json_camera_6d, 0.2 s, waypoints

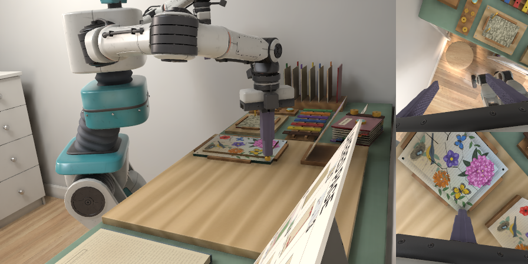R 184 48 979, 7 95 30, 99 -11 11, 0. L 30 -316 1515, 7 95 30, 9 29 -95, 128. Base. Camera 1203, -7 -95 -30
{"right": {"position": [0.184, 0.048, 0.979], "rotation": [-0.140, -0.284, 0.949, 0.988, -0.109, 0.113], "gripper": 0.000}, "left": {"position": [0.030, -0.316, 1.515], "rotation": [0.993, -0.097, 0.067, 0.093, 0.288, -0.953], "gripper": 0.128}, "base": [0.000, 0.000, 0.000]}

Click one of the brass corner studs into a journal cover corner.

{"right": {"position": [0.183, 0.053, 0.980], "rotation": [-0.141, -0.283, 0.949, 0.987, -0.109, 0.114], "gripper": 0.000}, "left": {"position": [0.030, -0.316, 1.515], "rotation": [0.993, -0.097, 0.067, 0.093, 0.288, -0.953], "gripper": 0.128}, "base": [0.000, 0.000, 0.000]}
